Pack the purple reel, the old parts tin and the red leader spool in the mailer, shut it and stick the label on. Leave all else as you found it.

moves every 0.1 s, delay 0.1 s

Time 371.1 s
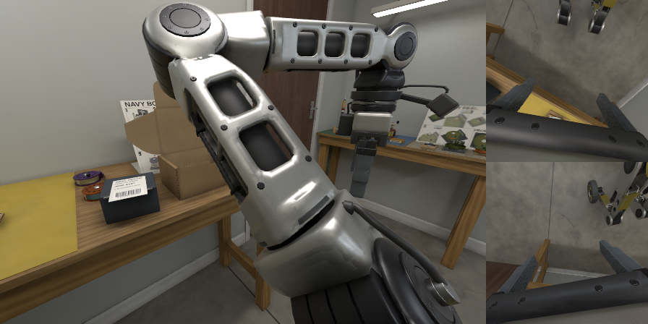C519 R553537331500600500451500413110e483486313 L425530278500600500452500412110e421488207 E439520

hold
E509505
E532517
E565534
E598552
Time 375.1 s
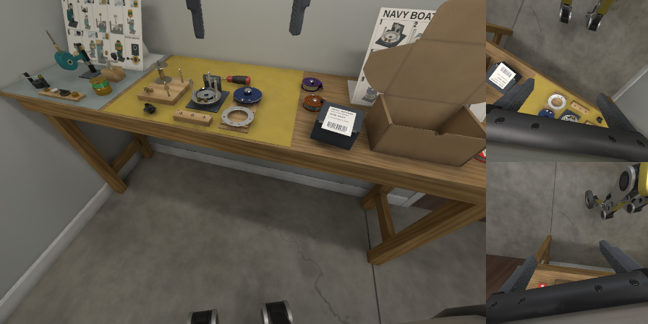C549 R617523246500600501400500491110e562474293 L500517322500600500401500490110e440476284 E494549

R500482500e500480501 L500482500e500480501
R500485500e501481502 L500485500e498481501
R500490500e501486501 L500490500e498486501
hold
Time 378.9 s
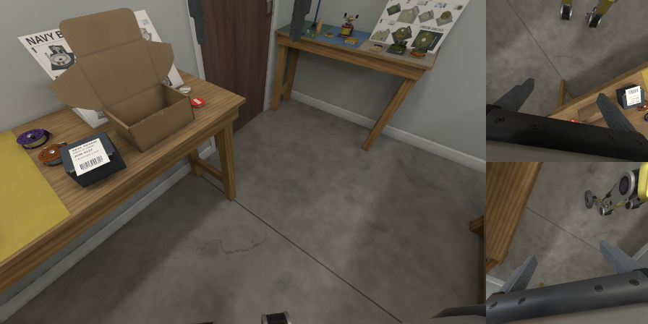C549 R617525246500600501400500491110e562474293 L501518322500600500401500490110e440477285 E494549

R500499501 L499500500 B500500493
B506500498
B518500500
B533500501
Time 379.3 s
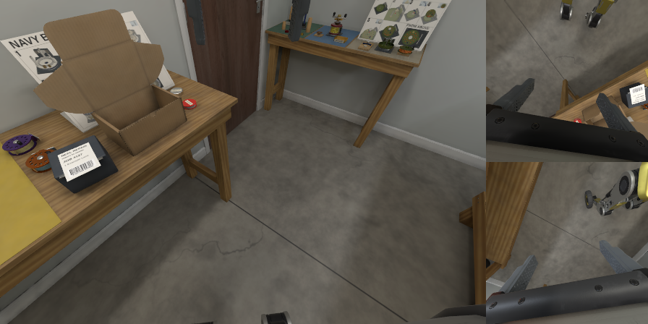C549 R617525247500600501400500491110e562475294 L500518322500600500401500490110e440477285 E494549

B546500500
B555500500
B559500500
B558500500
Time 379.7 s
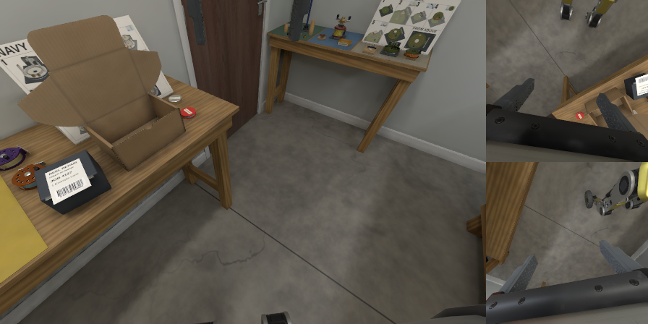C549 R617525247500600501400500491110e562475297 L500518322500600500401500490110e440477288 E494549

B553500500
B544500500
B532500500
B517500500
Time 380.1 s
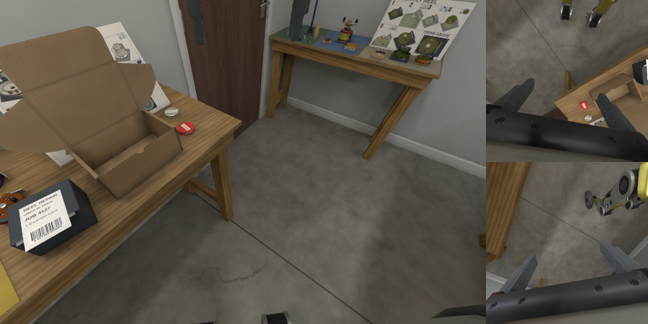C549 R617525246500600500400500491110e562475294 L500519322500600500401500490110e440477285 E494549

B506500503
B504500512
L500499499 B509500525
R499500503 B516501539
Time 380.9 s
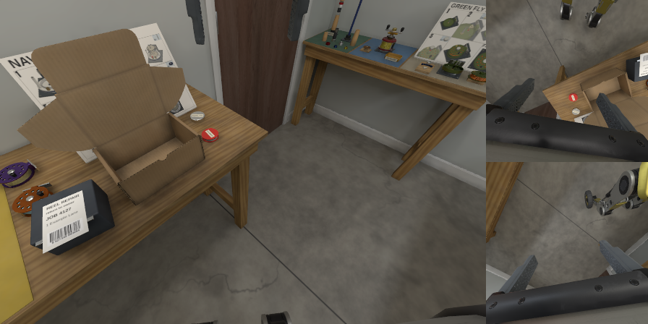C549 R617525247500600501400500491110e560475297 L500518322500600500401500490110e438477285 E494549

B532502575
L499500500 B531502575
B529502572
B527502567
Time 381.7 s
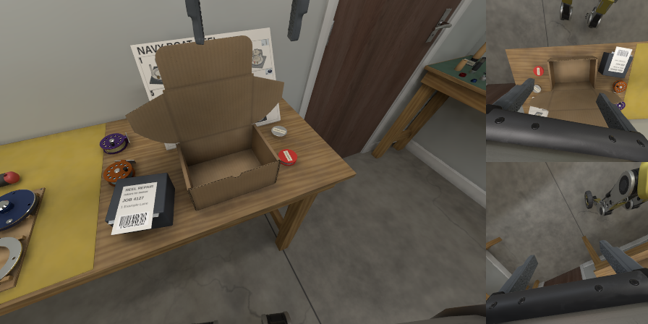C549 R617525247500600500400500491110e562475293 L500518322500600500401500490110e440477284 E494549

R500500498 B505500512
R501500498 L502500499
hold
hold
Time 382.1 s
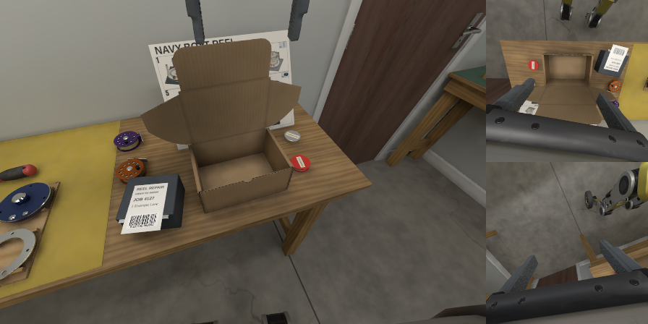C549 R617525247500600500400500491110e562475293 L500518322500600500401500490110e440477284 E494549

hold
hold
hold
hold
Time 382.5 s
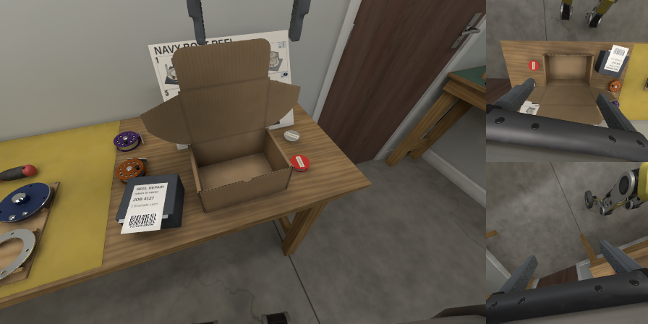C549 R617525247500600501400500491110e562475293 L500518322500600500401500490110e440477284 E494549

hold
R499501498499500501500
R498502494497501502500
R496504488496501503500e510507505
R494505483494502505500e515511507
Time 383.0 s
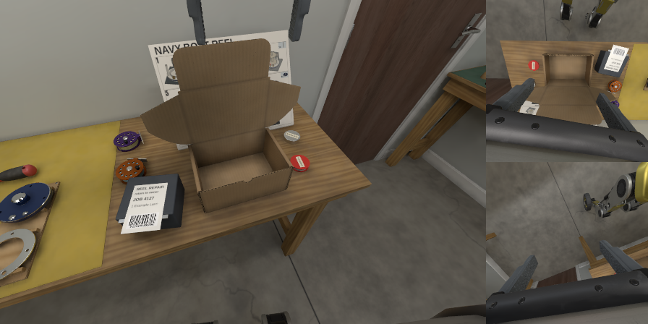C549 R617525245498600498400498491110e563475294 L500518322500600500401500490110e440477284 E494549

R491505479492502507500e518514507
R488504474490503509500e522517508
R484502470488504510500e526521508
R480500468487505512500e529525507
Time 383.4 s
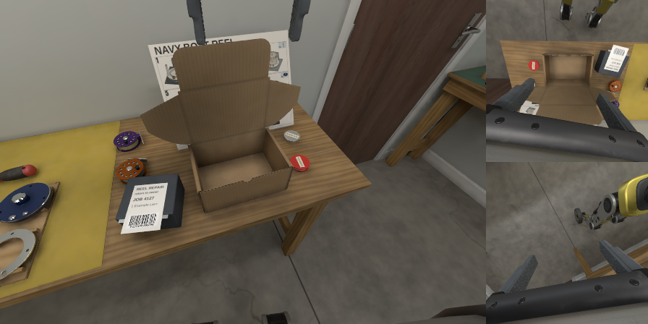C549 R612527235487598485401486496110e571481296 L500518322500600500401500490110e440477284 E494549

R476497467487507513500e532528504
R472492467487508514500e535531501
R467487468487510515500e537533498
R463481472487512516500e539535493
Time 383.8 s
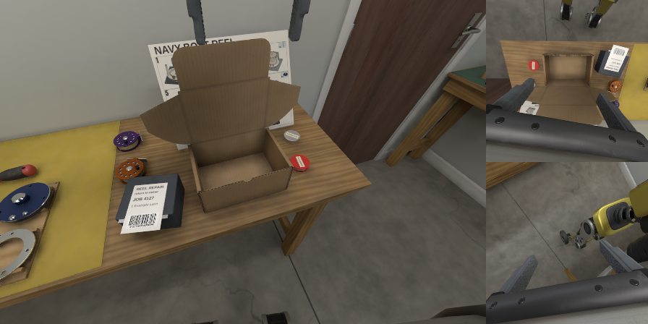C549 R599524219462587469407465514110e588496298 L500518322500600500401500490110e440477284 E494549

R460477478488514516500e540536487
R458473485489516516500e539535482
R456470494491518515500e538534477
R456468503492519513500e537533471
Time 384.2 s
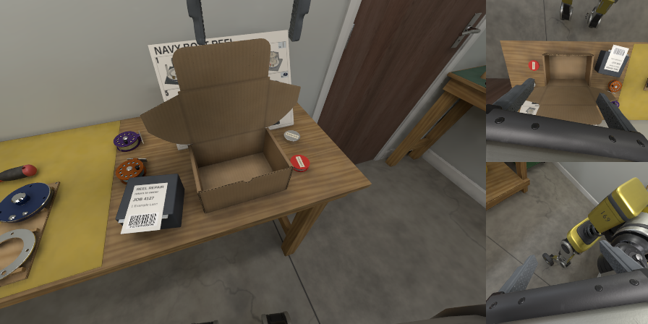C549 R581513212436570468424449541110e605511291 L500518322500600500401500490110e440477284 E494549

R457469512493521510500e535530466
R459471522494522508500e532525460
R460473530495522505500e528517456
R461475538496520502500e524510455
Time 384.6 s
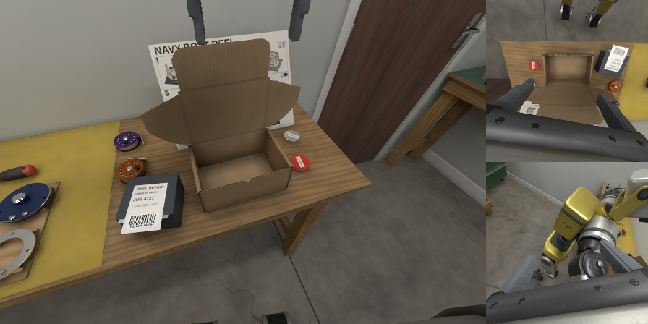C549 R563500221421560485447447566110e619522274 L500518322500600500401500490110e440477284 E494549

R461480546498517500500e520505455
R464488554500514499500e516501455
R469498558501512497500e512497457
R477508559501510495500e508491460
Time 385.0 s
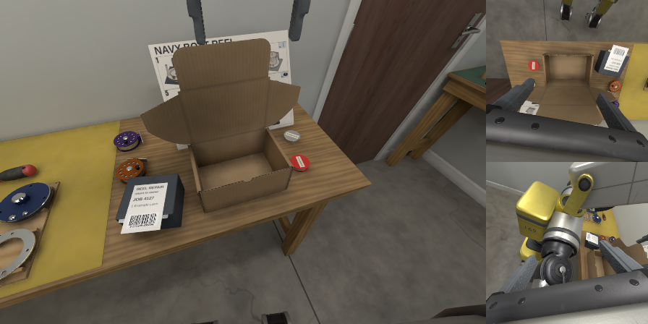C549 R549494240421561500460449576110e625523259 L500518322500600500401500490110e440477284 E494549

R484516557501509493500
R492523553502507491500e502484465
R499528547502506490500e500484468
R504531539502504490500e498485474
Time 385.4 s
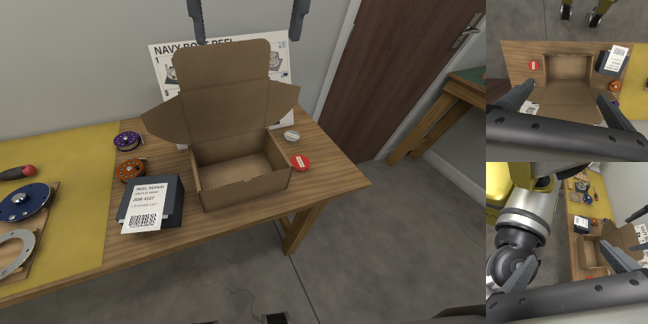C549 R544503264430571509463453580110e628518242 L500518322500600500401500490110e440477284 E494549

R507531532501503490500e497484476
R509529526501502491500e495483478
R510526519500501492500e495485482
R510522514500500493500e496488486
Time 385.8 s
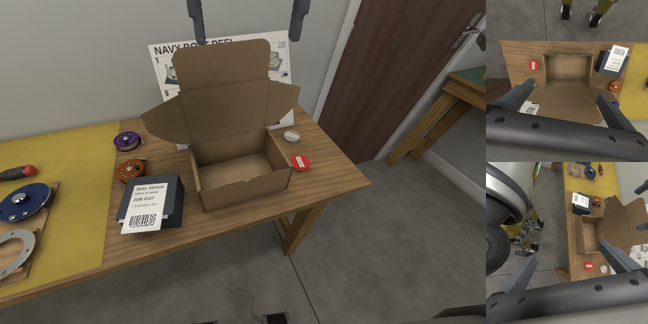C549 R548517278442581512459459581110e626509230 L500518322500600500401500490110e440477284 E494549

R509518510500500494500e496489489
R506513506500500495500e497491492
R504508503e498496495
Re499499497
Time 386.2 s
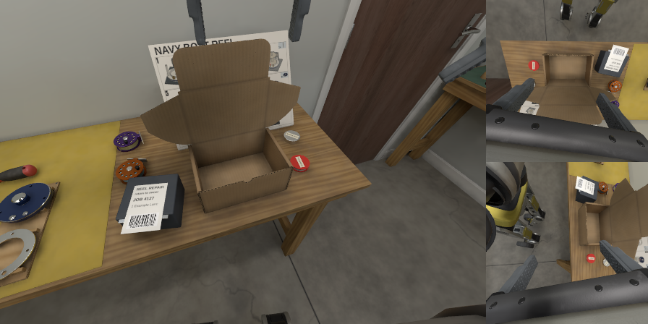C549 R550523281448585512456462581110e625506227 L500518322500600500401500490110e440477284 E494549

hold
hold
R498509507501496501500 L489505505501504500500
R496519516502491502495 L477511510501510499500
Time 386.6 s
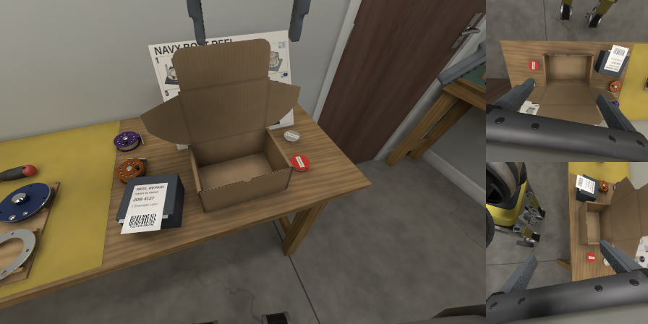C549 R551524281448584512456461581110e625506226 L500519322500600500400500490110e440477285 E494549

R493530526502485504500 L463518517502515499500
R491538533503481506494 L453522521503519499500
R491543535504478507500 L447525522503522499500e455518500
R492544536504478506496 L446525523503523499500e457520497
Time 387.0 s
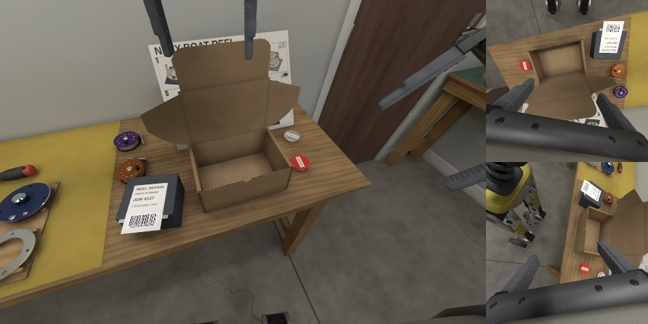C549 R547538293440580501440455566103e627513240 L483527329502600504401501515110e426482286 E494549

R494544537504480502500 L446525523503522499500e460523496
R495545537505483497497 L446526522503521499495e463523494
R496546538507487488500 L446526522502519499500e468522493
R498547539508489481496 L446526521502516499491
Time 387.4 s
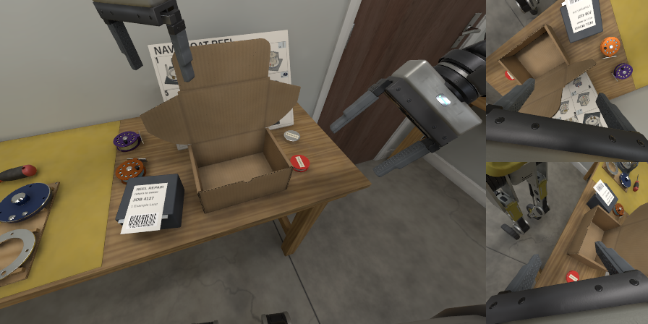C549 R545557308442580489425451544096e624534262 L459538339505600507411502546105e408491284 E494549

R499548542509490478500 L447528521502515500500
R499548542509490478496 L448531521502514500500
R498546541509487480500 L451535521502512499500
R496545541508484482496 L454539520502510500500e488521497
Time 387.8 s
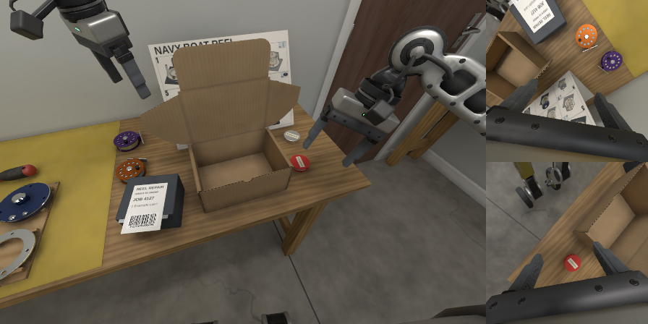C549 R544578326470595492407473525088e611548281 L437551348508599507423502564100e397502282 E494549

R496544540508483483500 L459543520502508500500e493520500
R496541537507484484500 L462546519501506500500e497523503
R497531529506488487500 L463549518501505500500e501524507
R498520520504492491500 L464549519501506500500
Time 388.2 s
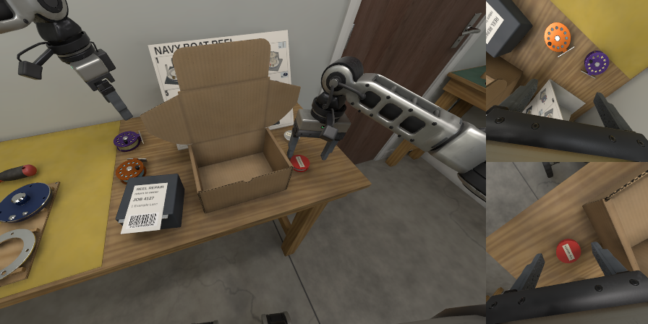C549 R542597343497600498400497498084e594554294 L417573357510599508432501573100e394514283 E494549

R500509511503496496500 L467547518502506500500
R500503504 L470543517502505500500
L477532513501503500500
L485521508501502500500
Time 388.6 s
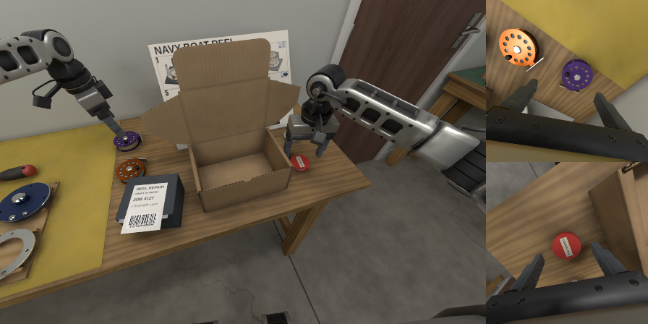C549 R541600346500600500400500494084e592554295 L404590363511599508437501578100e398524287 E494549

L494510504
hold
L501499501
hold
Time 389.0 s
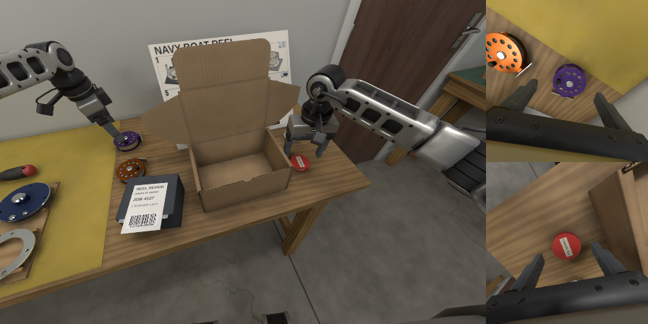C549 R541600346500600500400500494084e592554295 L402593365511599509438500578100e401528289 E494549

R501502500
R501511501
R502521502
R501522501
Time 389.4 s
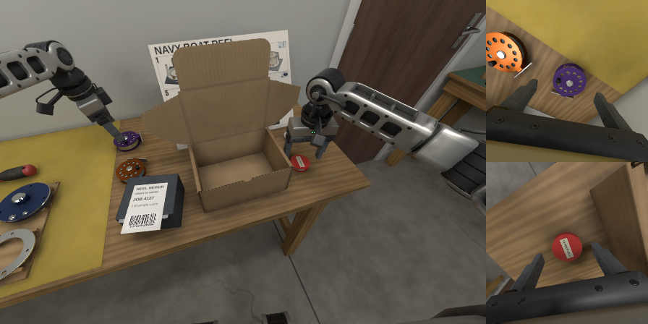C549 R542604346500600500400500494084e592556295 L402593365511599509438500578100e401528289 E494549

R500518500
R500510500
hold
hold
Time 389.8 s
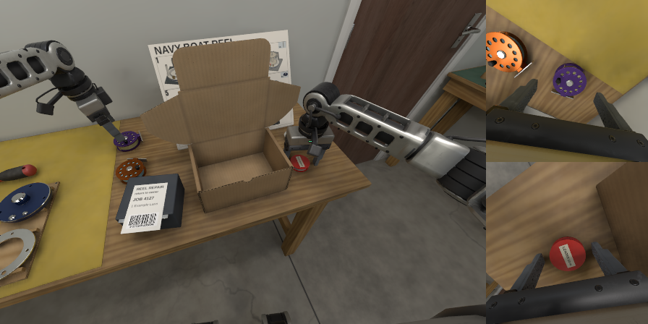C549 R542609346500600500400500494084e592557294 L402593365511599509438500578100e401528289 E494549

R500500500500500500461
hold
hold
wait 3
R501487500
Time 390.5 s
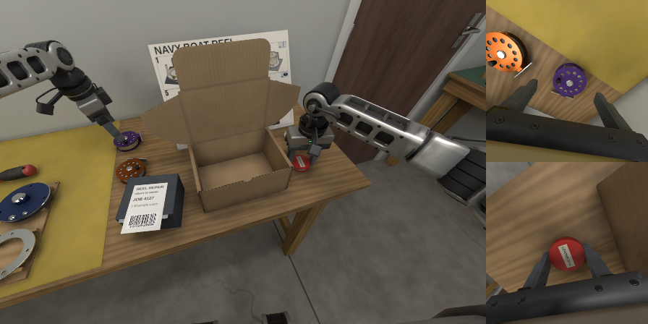C549 R542609346500600500400500494056e592557294 L402593365511599509438500578100e401528289 E494549

R504474499500499500500
R513462495500497500500
R521456492499495500500
R517457490499494500500
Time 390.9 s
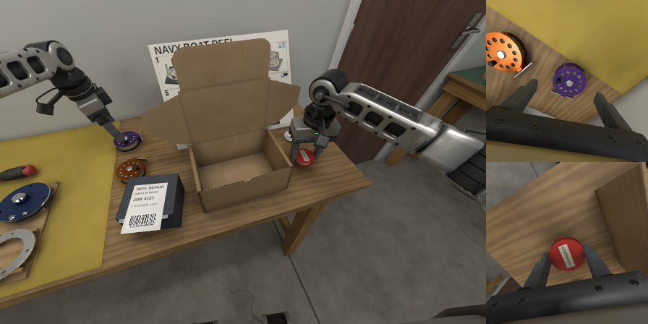C549 R545599345500600501400501492056e595553294 L402593365511599509438500578100e401528289 E494549

R506464490500494500500e512476500
R487472489500495500500e503476507
R470479487499497500500e492478514
R456485486499497500500e480483520
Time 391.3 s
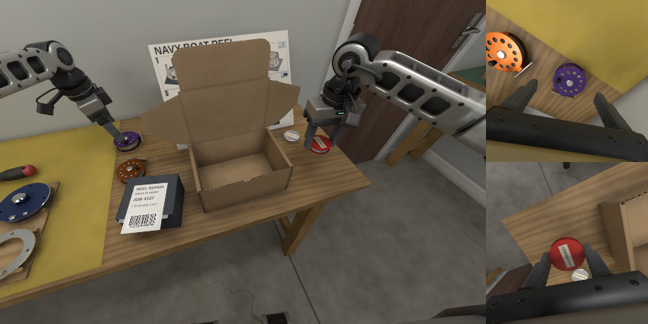C549 R545582340500600501401500483056e599541296 L402593365511599509438500578100e401528289 E494549

R448488486500497500500e472483523
R444491484500497500500e466489523
R444493483e464491521
R446498483500498501500e462489519
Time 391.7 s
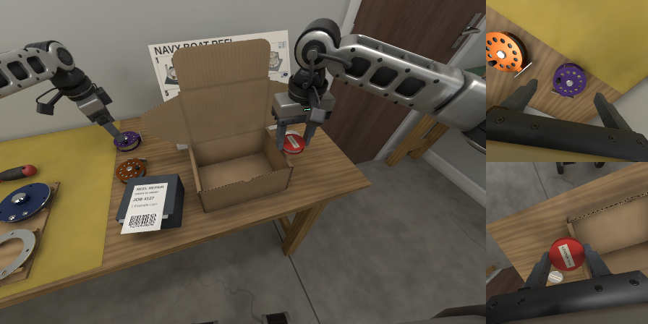C549 R522578333501600500402501479056e585536306 L402593365511599509438500578100e401528289 E494549

R450501484
R462503488500499500500
R475503492
R488501496
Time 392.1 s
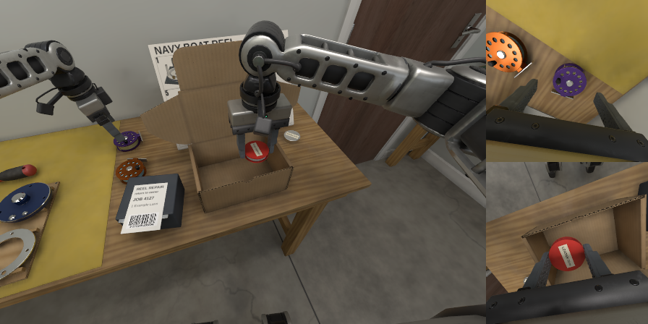C549 R505578328501600500403501478056e573534310 L402593365511599509438500578100e401528289 E494549

hold
hold
hold
R504512500 L500508502500497500500
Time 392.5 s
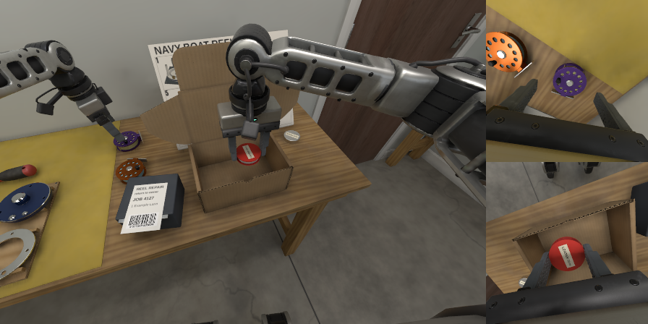C549 R502578326501600500403501478056e571534311 L402593365511599509438500578100e401528289 E494549

R508526500 L500516504500494500500
R512541500 L501520504499494500500
R514549500 L501521504500496500500
R510547499 L502520503500498500500
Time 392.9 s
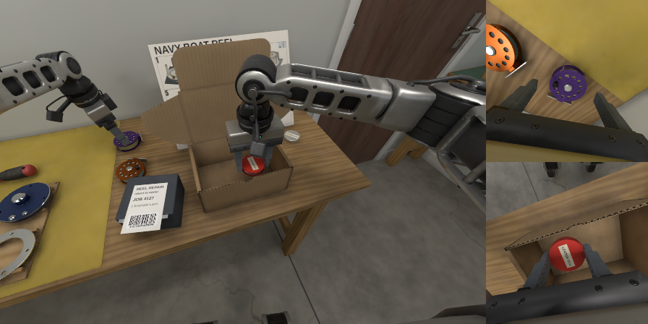C549 R506594326501600500403501478056e575542308 L402601367511599509432500574100e405533291 E494549

R505538499 L501519502
R501528500 L501516502
R500519500 L501512501
R500509500 L501506500
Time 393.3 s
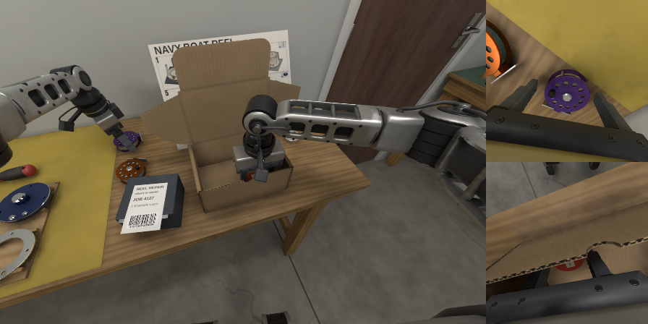C549 R507607326501600500403501478056e576547306 L403608367511599509432501573100e409537293 E494549

R500503499 L500502500
hold
hold
R500500500500500500512 L500500500500500500461
hold
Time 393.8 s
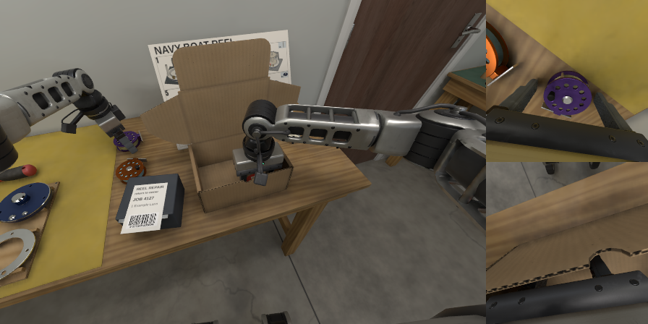C549 R507608326501600500403501478056e576548306 L403609367511599509432500573100e410538293 E494549

hold
hold
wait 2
R500486500 L501487496500498500500
R500470500500501500500 L502476491500496500500e470476487
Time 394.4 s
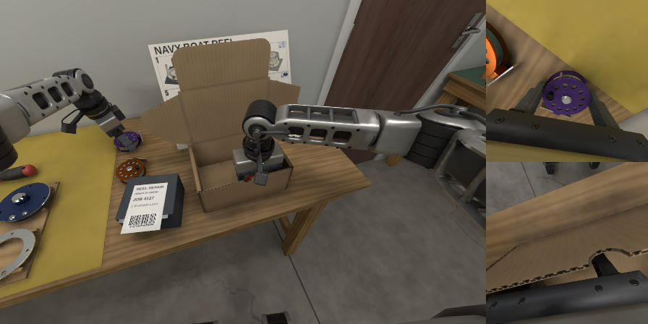C549 R508608326501600500403501478068e576547306 L403608367511599509432501573073e407536292 E494549

R500453499500505500500 L505473483500493500500e464473479
R502443499499511501500 L511479475499489500500e465477476
R503438499498516501500 L516479469499486500500e466478473
R503437498498519501500e502467505 L519477464499484500500e470478473
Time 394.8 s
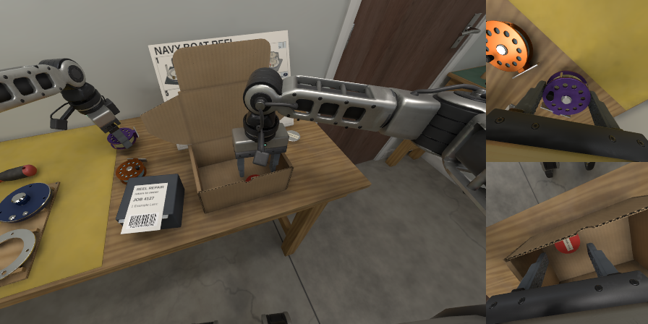C549 R508590326500600500401500486068e577540308 L405599360509599510424500565073e396528285 E494549

R503436497498521501500e503457504 L520475461499482499500e475478473
R504436498498521501500e503449500 L521475459498481499500e479483474
R506437502498522501500e503447496 L522473458498480499500e482485475
R508439506498523501500e503452493 L524473458498480500500e486485477
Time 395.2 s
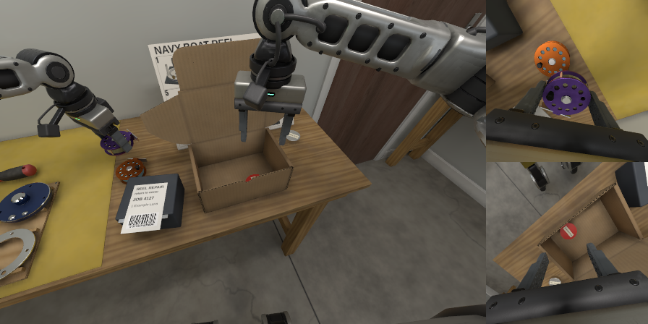C549 R509559325497600497402498520068e579517308 L415588342506599511408501540073e382517270 E494549

R512443512498523501500e503457490 L530475460498481500500e491487484
R515449518498524501503e503461488 L537478462498482500500e497488492
R518457524498526501500e502465487 L546481466498484500500e504487503
R520464528498527501500e500475490 L553484471499485500500e513485516
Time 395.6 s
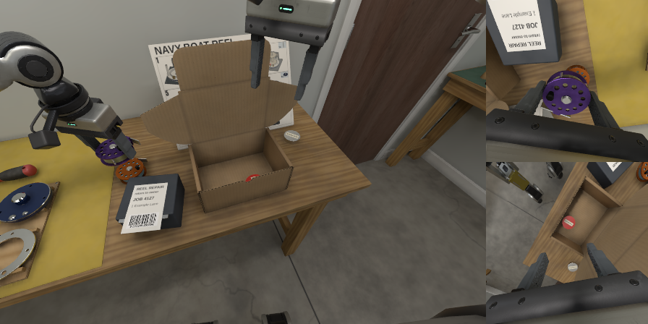C549 R514537330495600496413497549071e581503305 L426579327503599511401501516073e380513265 E494549

R523471534498527501500e497480493 L558488482499485500500
R525476538498527501505e494482494 L561493493499483500500
R526481540499527501500 L562499505498481500500
R526487540499527501500 L562503514498479499500
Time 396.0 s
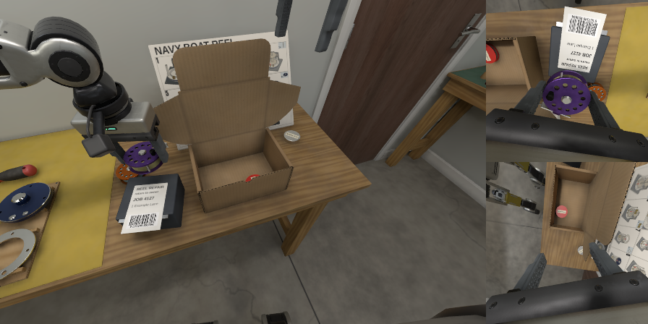C549 R524524344491599495440498580076e579493301 L450574318500599510400501492073e389507276 E494549

R524497538499527501500 L561505520499478499500
R521506534499526501503 L559506523500478499500e558500533
R519519530499519500500 L557506523500479499500e559502527
R517531528500510500500 L553506521499481500500e555506520
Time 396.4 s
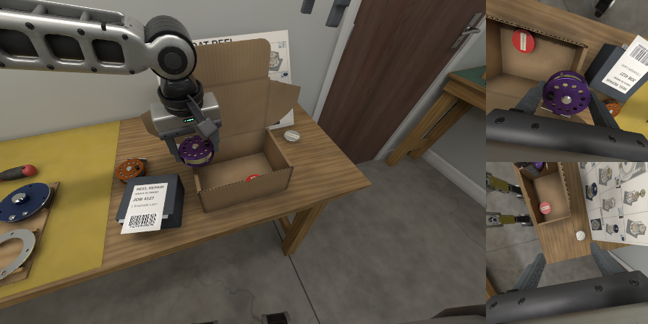C549 R534521360487599497476500597079e574493303 L476576325497600507408500461073e413506293 E494549

R513546522500504500500 L540504516500486500500e543507513
R509557515 L526502511500491499500e528505507
R504562509 L512501506
R502563506
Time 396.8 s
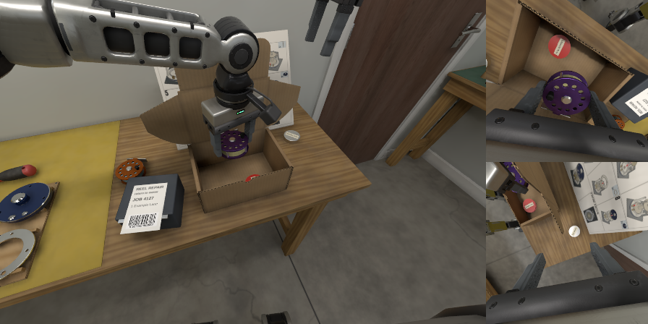C549 R540543370487599498486500599079e576505307 L495578332496600505419500441073e433508299 E494549

R502564505 L500499501501499500500
R502563505
R502563505 L500499500500500500500
R502562505
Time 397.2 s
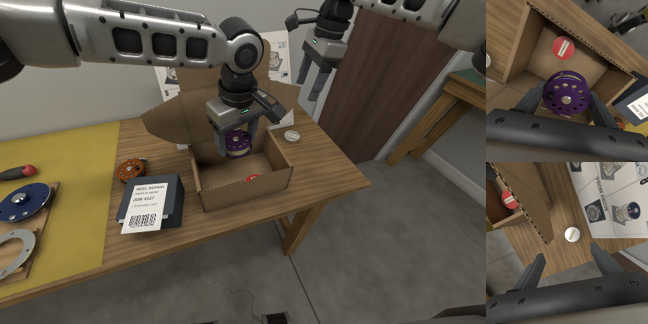C549 R541567372487599498486500599079e579515308 L495578333496600506420500441073e433508299 E494549

R502559504
R501553504
R501538503
R501523502
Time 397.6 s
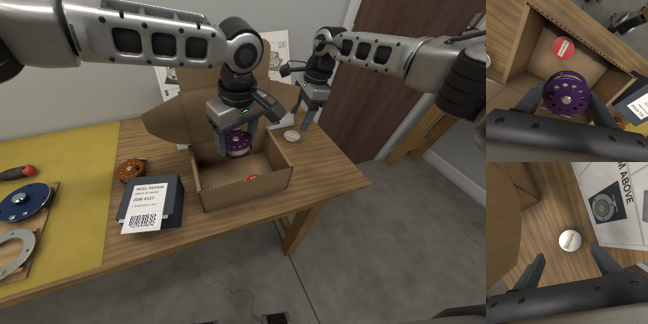C549 R542595374487599498486501599079e576529310 L495578333496600506419500441073e433508299 E494549

R500509501 L500500500
R500503500
hold
hold
